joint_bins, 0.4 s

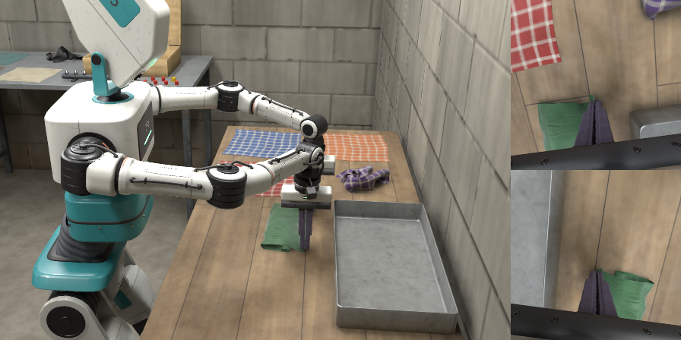R joints 83 4 -90 57 84 -86 -31, 554 -17 20, 0 0 -100, -100 10 0, 2. L joints 86 26 -94 63 89 -83 -58, 586 195 19, 0 0 -100, 100 -10 0, 2. Torso joints 333. Base. Camera 432 -1441 876, -1 91 -41, 100 1 0

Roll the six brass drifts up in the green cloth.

128 128 128 128 128 128 128 60 128 128 128 128 128 128 128 61 128 128 128 128
